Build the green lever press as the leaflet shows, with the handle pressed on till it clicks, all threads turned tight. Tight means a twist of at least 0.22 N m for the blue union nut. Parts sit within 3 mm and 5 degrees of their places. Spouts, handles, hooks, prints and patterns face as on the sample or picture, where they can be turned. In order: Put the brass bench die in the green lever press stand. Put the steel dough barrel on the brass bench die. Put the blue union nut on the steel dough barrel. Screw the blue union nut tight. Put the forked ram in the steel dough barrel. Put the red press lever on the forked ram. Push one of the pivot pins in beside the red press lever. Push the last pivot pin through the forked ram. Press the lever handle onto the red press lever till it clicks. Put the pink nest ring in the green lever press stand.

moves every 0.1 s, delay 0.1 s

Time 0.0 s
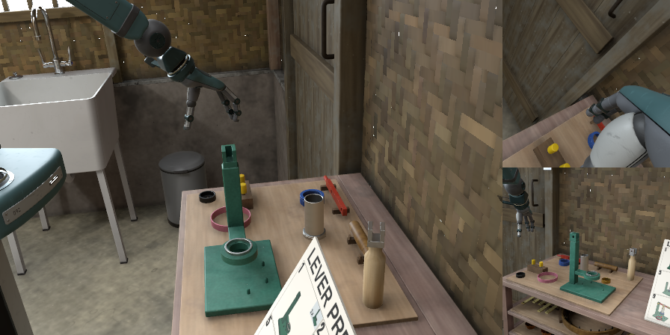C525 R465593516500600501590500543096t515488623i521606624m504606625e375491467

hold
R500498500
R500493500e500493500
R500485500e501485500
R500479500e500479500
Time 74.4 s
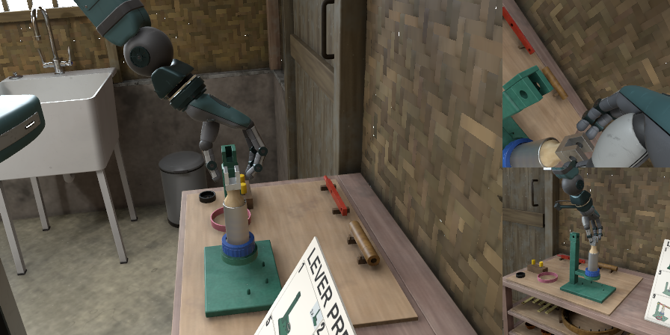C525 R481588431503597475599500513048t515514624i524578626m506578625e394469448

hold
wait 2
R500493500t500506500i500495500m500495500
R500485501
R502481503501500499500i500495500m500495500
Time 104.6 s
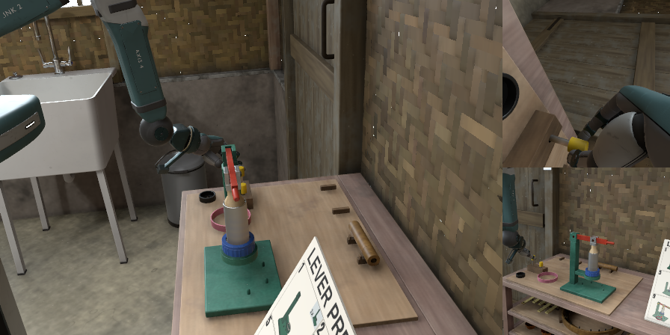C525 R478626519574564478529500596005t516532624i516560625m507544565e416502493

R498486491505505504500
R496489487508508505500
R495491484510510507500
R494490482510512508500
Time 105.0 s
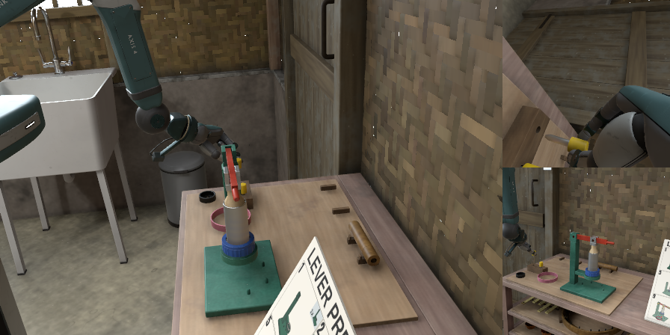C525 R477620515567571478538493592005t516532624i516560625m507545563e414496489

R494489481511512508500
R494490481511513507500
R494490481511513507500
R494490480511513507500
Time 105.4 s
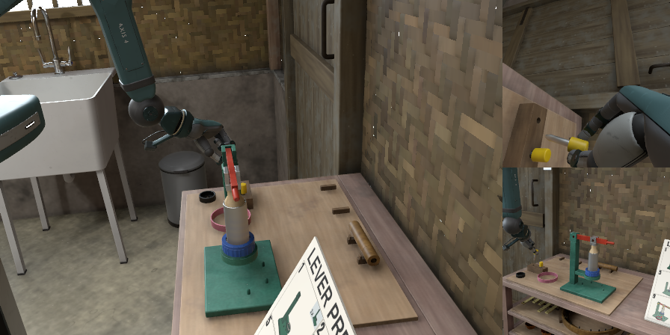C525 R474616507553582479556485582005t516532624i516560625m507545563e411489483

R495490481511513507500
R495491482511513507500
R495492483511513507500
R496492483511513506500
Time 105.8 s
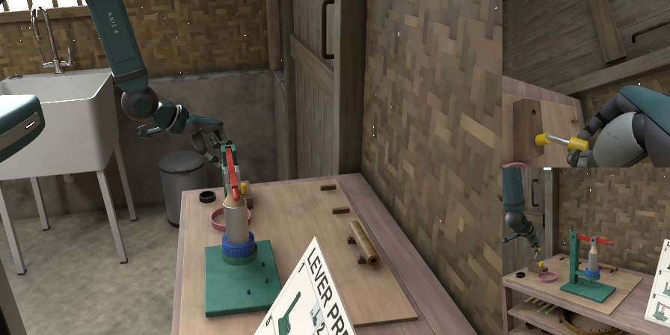C525 R471612500540590484572479566005t516532624i516560625m507545563e409484478

R495492483511513506500
R496492484511514506500
R496493486511513506500
R496493486511513506500
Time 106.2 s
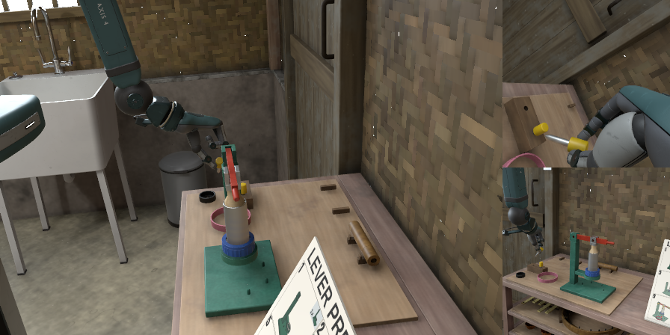C525 R468609494529595493586477546005t516532624i516560625m507545563e406480473

R496494486511514506500
R496494487511514505500
R496495488511514505500
R497495488510514505500
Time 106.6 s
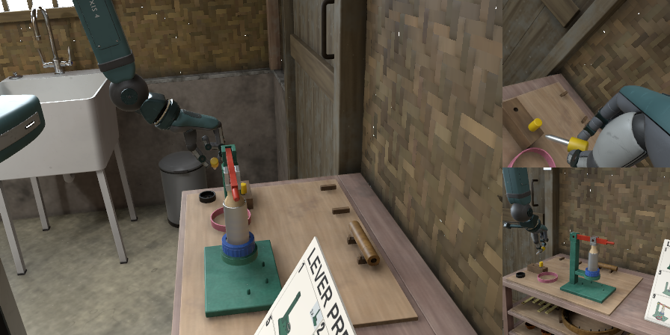C525 R466607489520598504595479523005t516532624i516560625m507545563e403477470

R497495488510514505500
R496495489511514505500
R496495490511514505500
R497496490510514504500
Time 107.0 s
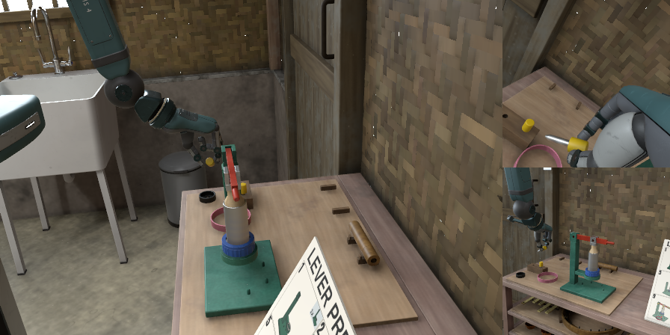C525 R464605484514597517599485499005t516532624i516560625m507545563e401474467

R497496490510514504500
R496496489511514504500
R496496489511515504500
R497496489510515504500
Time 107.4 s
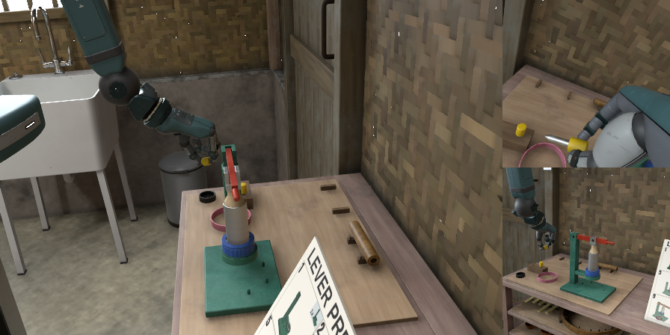C525 R463603481513595530597494477005t516532624i516560625m507545563e399472464

R497496489510515504500
R496496488510515504500
R496495488510515504500
R496495487510515503500
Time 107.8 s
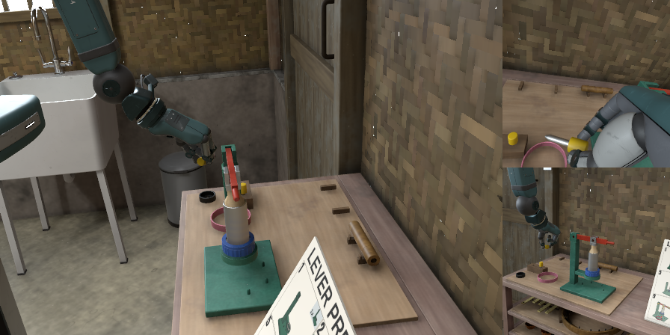C525 R462601477515590542589506456005t516532624i516560625m507545563e397470461

R496495487510515503500
R496495487509515503500
R496495486509515503500
R495495486509516503500
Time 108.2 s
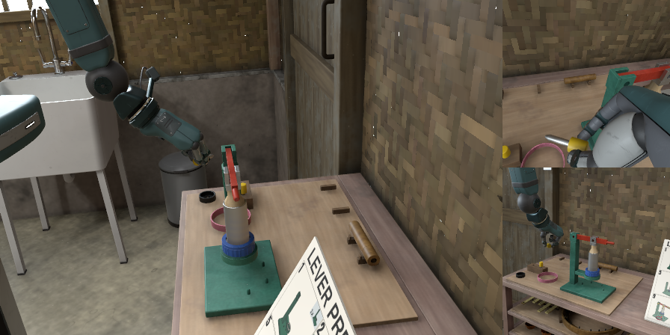C525 R460599472521584550578516440005t516532624i516560625m507545563e394469460

R496494485509516503500
R496494485509516502500
R495494485509516502500
R495494484509516502500
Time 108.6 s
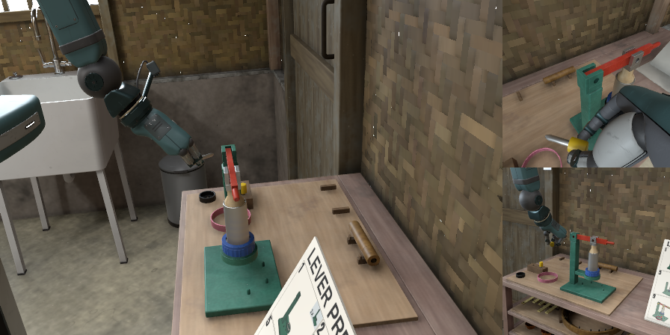C525 R459596466531577556559530425005t516532624i516560625m507545563e390466457

R496494484508516502500
R496494484508516502500
R496494484508516502500
R495494484508516502500
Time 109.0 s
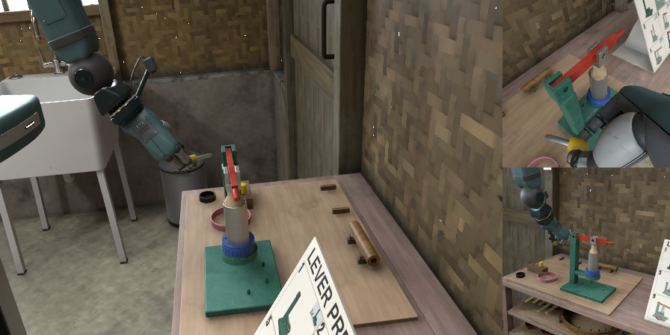C525 R458593459543570557539543418005t516532624i516560625m507545563e386464454

R495494485508516502500
R496494485508516502500
R497494486508515501500
R499495488506512501500
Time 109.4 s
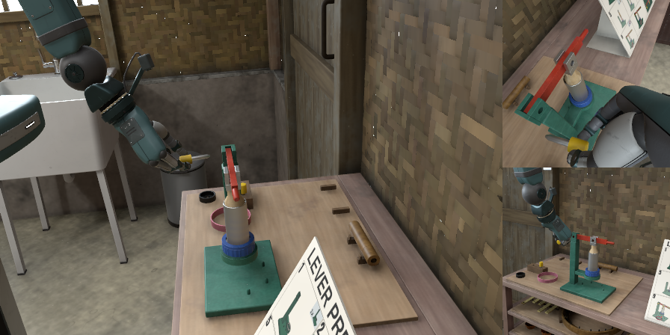C525 R456590453554565554518554418005t516532624i516560625m507545563e382462453

R504497492504508501500
R510498496503505501500
R510500498
R505500499
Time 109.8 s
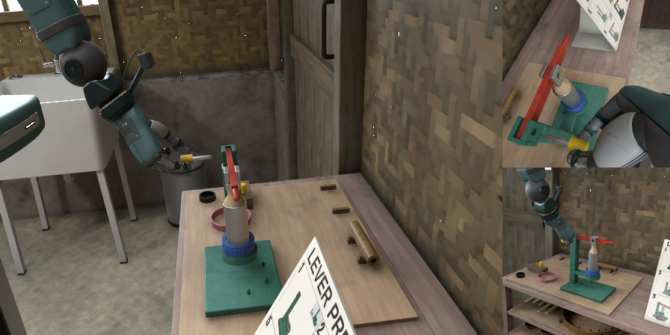C525 R459589450559562552508559420005t516532624i516560625m507545563e383463452

hold
hold
hold
R504500501501501501500
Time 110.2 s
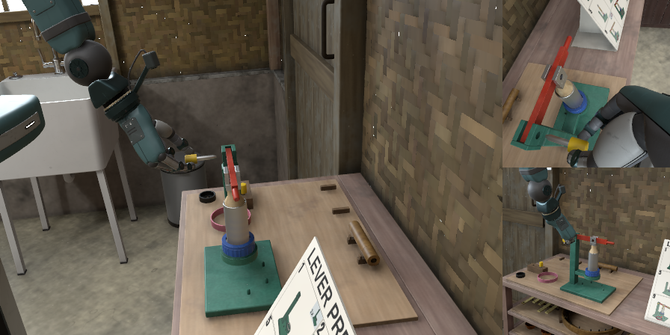C525 R460589450559562552508559420005t516532624i516560625m507545563e383463452

R507499502501501502500
R507499502
R507500502
R507500501501500500500
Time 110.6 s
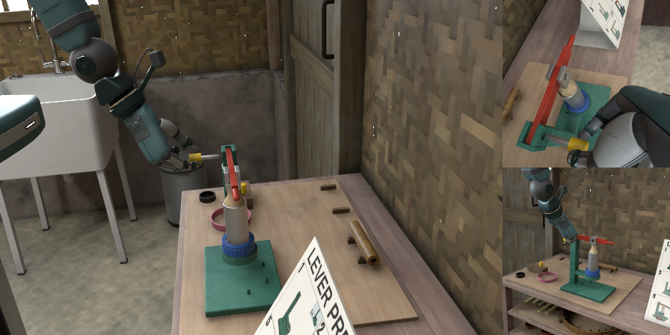C525 R462588451558563552506560421005t516532624i516560625m507545563e384463453

R507500500
R506500500
R506500500
hold
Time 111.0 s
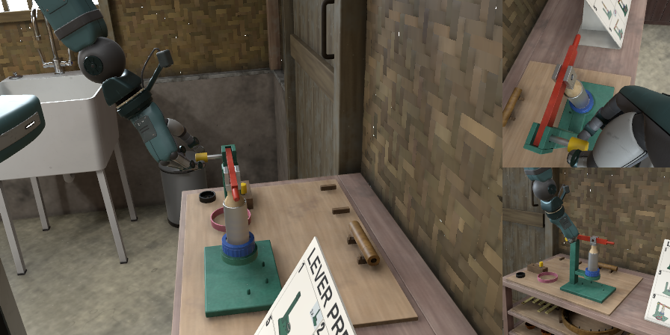C525 R465588451558562552506561421005t516532624i516560625m507545563e386464453

Rt500509498i502491497
hold
hold
R503500500
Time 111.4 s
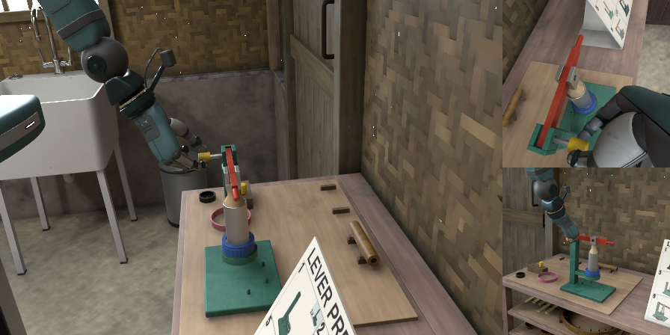C525 R466588451558562552506561421005t515532624i516560625m507545563e386464453

R505500501
R506500501500500501500
R507500500
R508499500
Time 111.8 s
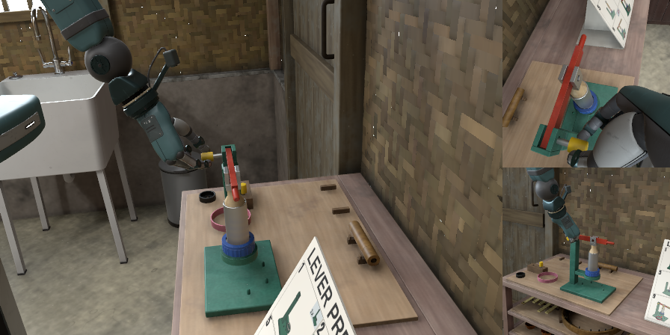C525 R468588451558563553506561421005t515532624i516560625m507545563e387465453

R507500501501500501500
R507500501
R506500500
R503500500
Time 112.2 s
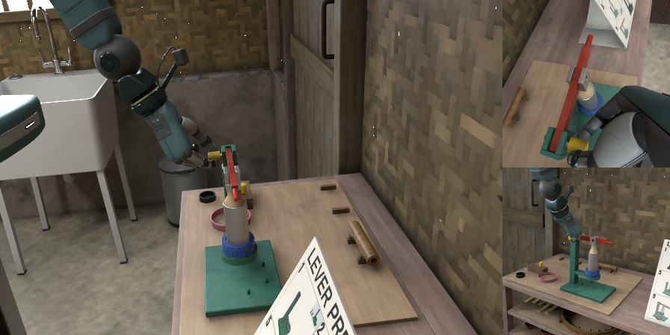C525 R471588451557563553505562421005t515532624i516560625m507545563e389466453

hold
hold
Rt501505499i500496499
Rt500499500i500499500
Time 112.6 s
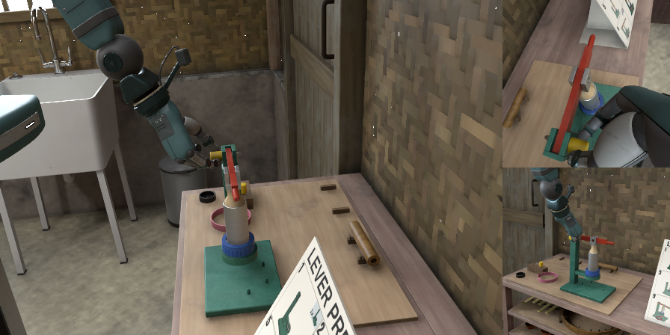C525 R471588452557563553505562421005t515532624i516560625m507545563e389466453

Rt500498500i500502500
Rt500496500i500504500
Rt500492500i500509500m500500502
Ri499509500m500497504
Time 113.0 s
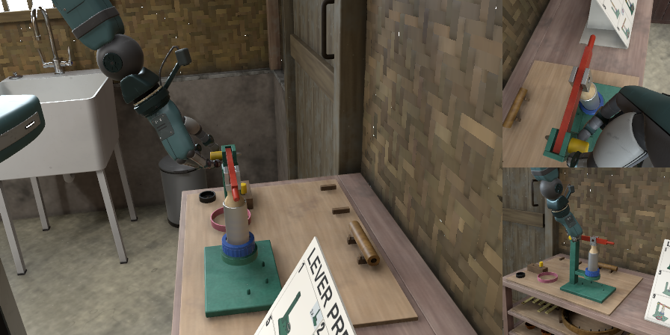C525 R471588452557563553505562421010t515529624i516563625m507545563e389466453

Rt500496500i499506500m500498507
Rm500499507
Rt501500500m500500506
Rm500501505
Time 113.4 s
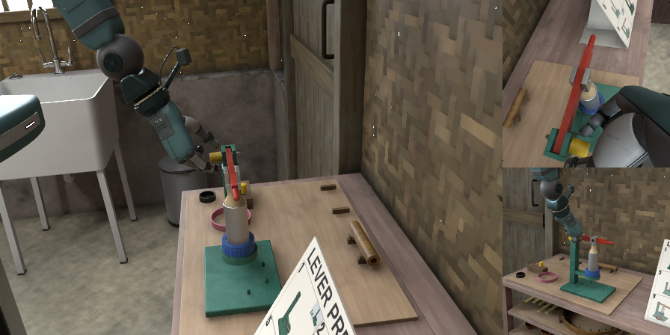C525 R471588452557563553505562421018t514523624i515570625m507543570e389466453

Rm500500502
Rm500501502
hold
R496498499t500499500i500501500
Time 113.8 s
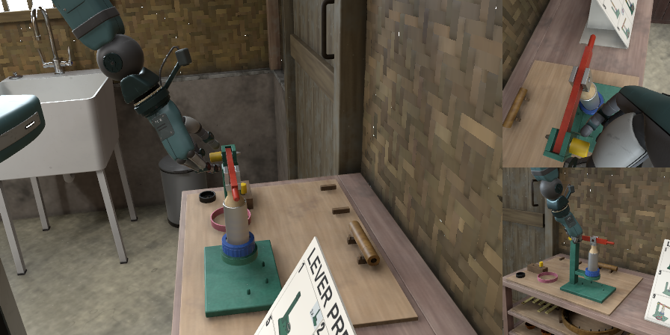C525 R471588452557563553505562421019t515523624i515571625m507543574e389466453

R488496499500501500500
R483495500500500500500
R482496501499498500500
R485500504497494500500
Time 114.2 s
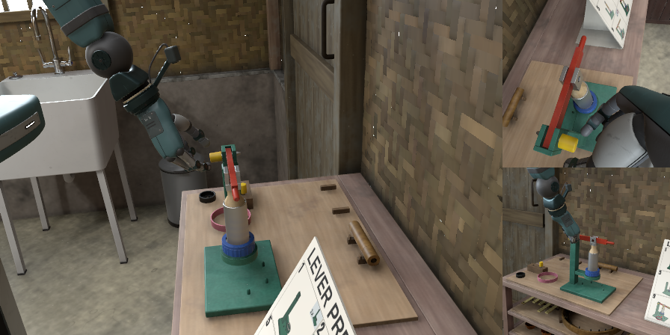C525 R465587451557563553506561421020t515522624i515572625m507544574e384463453

R491505507495490499500
R494508510493487499500
R494510512492485499500
R494510513492484498500
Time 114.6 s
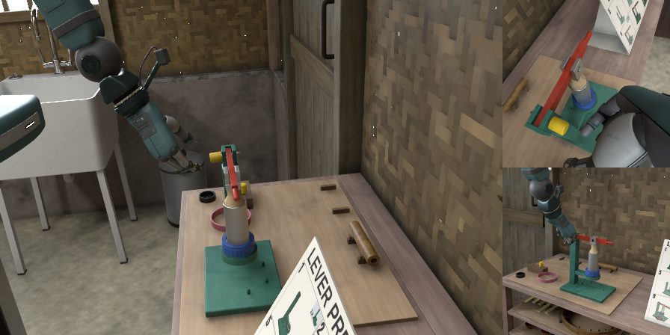C525 R461590455548568556521553418020t515522624i515572625m507544574e385464454

R493511513491484498500
R493511513491483498500
R494510514491483498500
R494510514491484498500
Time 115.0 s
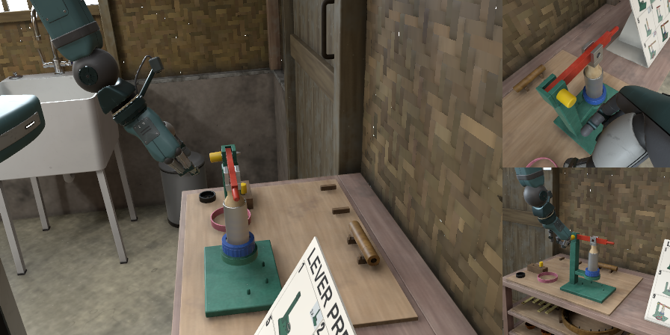C525 R458595461536574557544541420020t515522624i515572625m507544574e388465455

R495510513491484498500
R496509513491484498500
R497508513491484497500
R497508513491484497500
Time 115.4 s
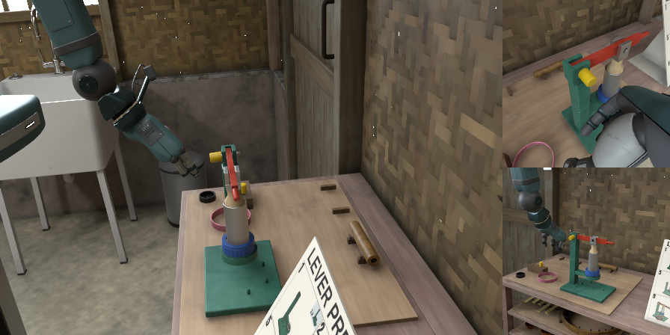C525 R455599466525580554564528428020t515522624i515572625m507544574e392467457

R498508513491484498500
R500507512491484498500
R501507511491484497500
R502506511490485497500
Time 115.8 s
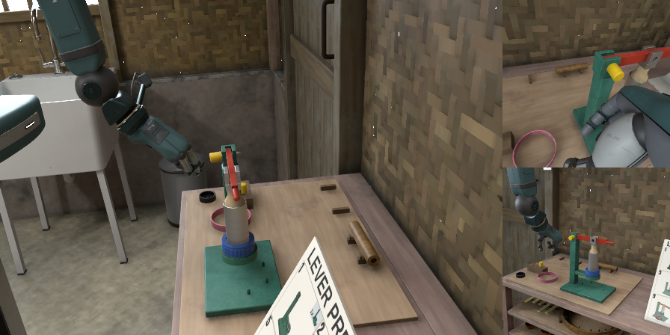C525 R455603471516587547580516443020t515522624i515572625m507544574e396470459

R503505511490485497500
R504505510490485497500
R505505510490485496500
R506504510490485496500
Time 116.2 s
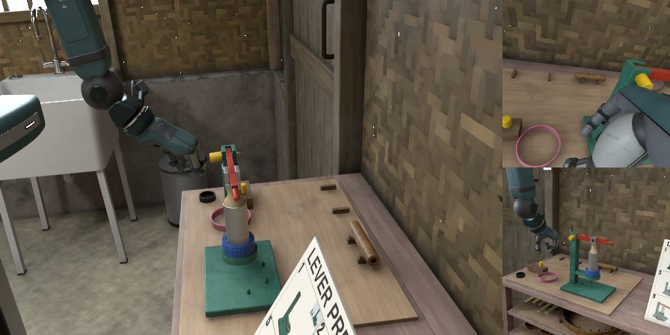C525 R456605474511592537591505459020t515522624i515572625m507544574e398471461

R507504510490485497500
R508503509489485496500
R508503508489485496500
R509503508489485496500
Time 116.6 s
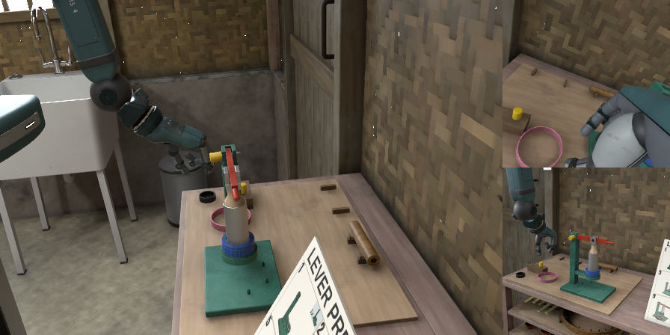C525 R459607478510597523598494484020t515522624i515572625m507544574e401474464

R510503509489486496500
R509503509489486496500
R508503510489486496500
R508503511489486495500
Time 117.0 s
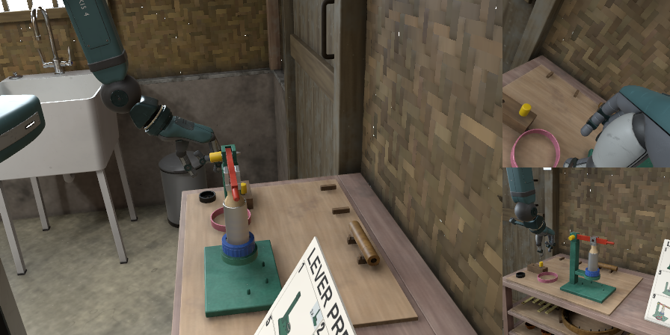C525 R463608481513599509599487508020t515522624i515572625m507544574e404476466

R508504511489486495500
R507504511489486496500
R507504512489486495500
R506505513489486495500
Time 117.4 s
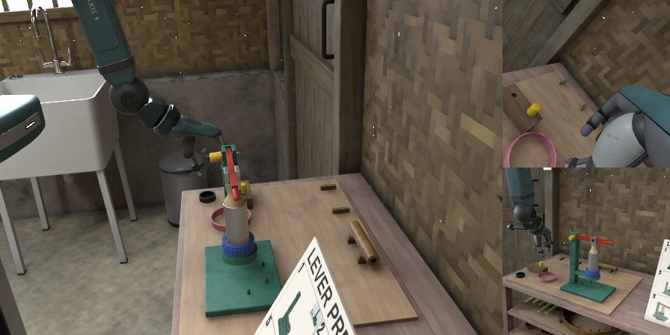C525 R467610485520598496593483531020t515522624i515572625m507544574e406479469

R505506513489486495500
R506506514489486495500
R505506514489486495500
R504506515489486494500
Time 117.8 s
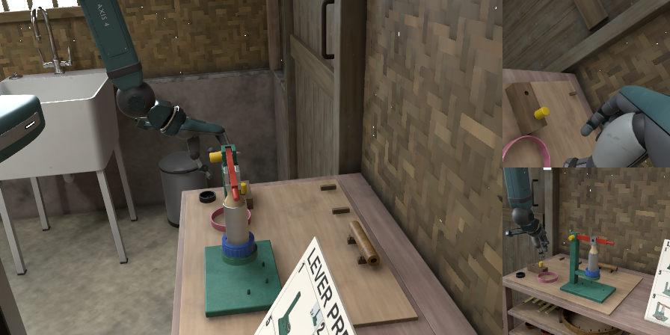C525 R470613491529594485583483553020t515522624i515572625m507544574e408482473

R504507516489486494500
R503508517489486494500
R502508517489486494500
R502508518489486494500
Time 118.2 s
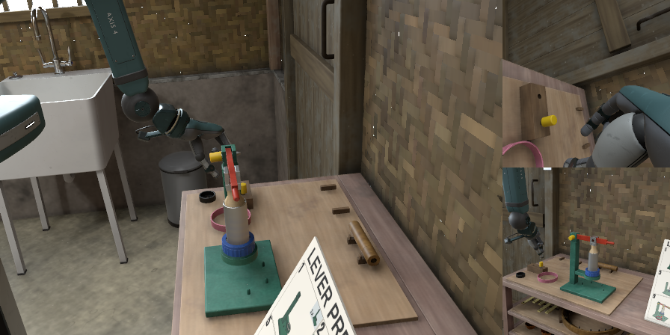C525 R471616497542588477568486572020t515522624i515572625m507544574e411486478

R502508518489486493500
R502508518489486493500
R503509518490487493500
R502509517490488494500
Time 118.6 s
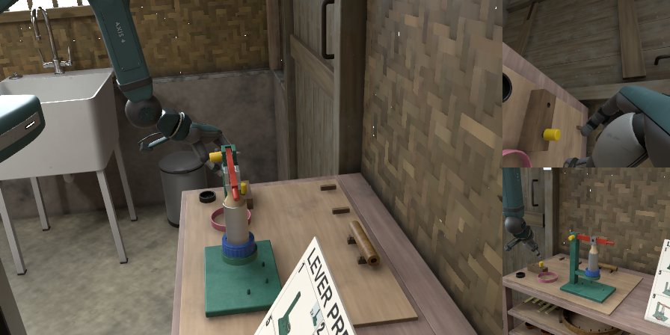C525 R473619505556579474550493586020t515522624i515572625m507544574e413492484

R503508515491489494500
R503509511493492495500
R504511505496495497500
R504509502498498498500
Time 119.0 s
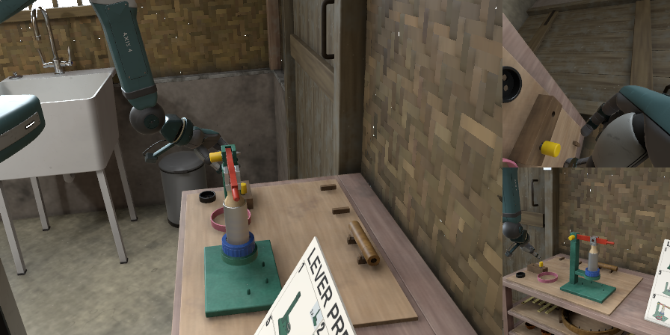C525 R475623509565571473539500592020t515522624i515572625m507544574e415497487

R502504501
R500501500500500500500
hold
hold
R502505499
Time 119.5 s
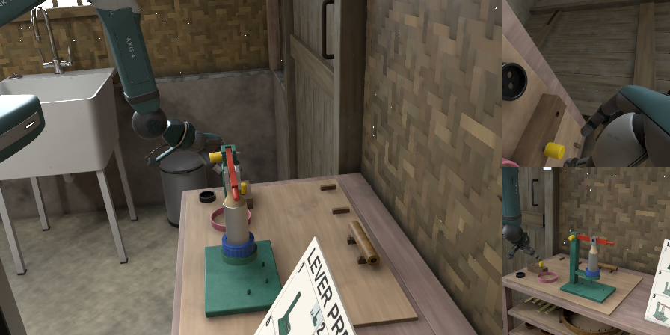C525 R475624509565571473538500592020t515522624i515572625m507544574e416498488

R504511497500501500500
R507515496
R508516496500502500500
R507515496
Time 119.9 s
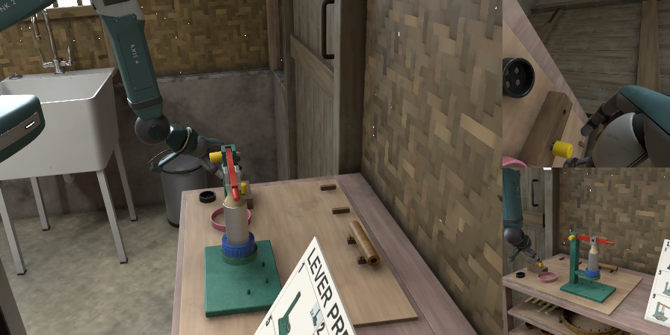C525 R478629508565571472539500592020t515522624i515572625m507544574e419504488

R506511497500501500500
R503506498
hold
hold
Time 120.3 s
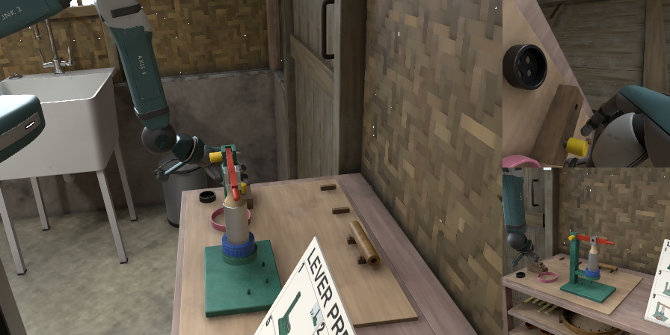C525 R480633507565571471541500591020t515522624i515572625m507544574e421507488

R499500500
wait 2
Rt500505500i500496500
hold
Ri500496500
